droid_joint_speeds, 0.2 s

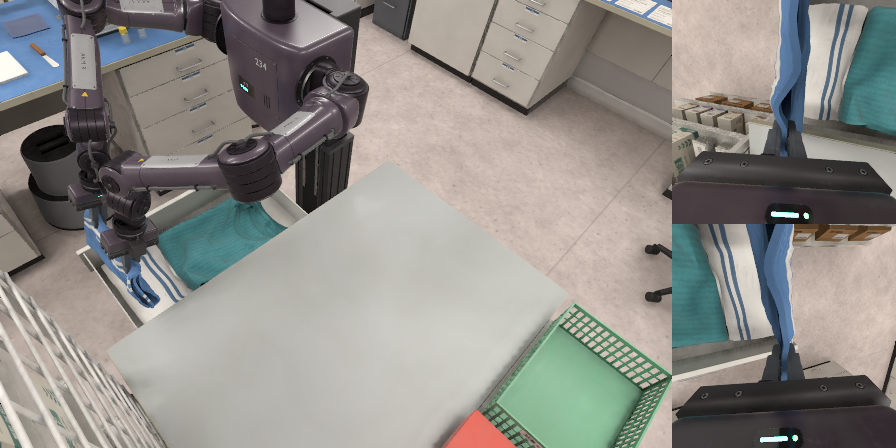R joints 105 26 -124 94 -56 -5 70, 569 -133 910, 30 -2 -95, 95 -6 30, 7. L joints 97 15 -114 83 -62 -6 65, 579 41 909, 30 -2 -96, -95 6 -30, 8. Torso joints 749. Base. Camera 667 729 1816, -47 -39 -79, -70 71 7

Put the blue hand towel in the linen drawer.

[-0.06, -0.03, -0.02, -0.13, 0.05, 0.01, -0.08, 0.96, -0.07, -0.09, -0.03, -0.17, 0.05, -0.01, -0.06, 0.95, 0.000, 0.000, 0.000, 0.00]
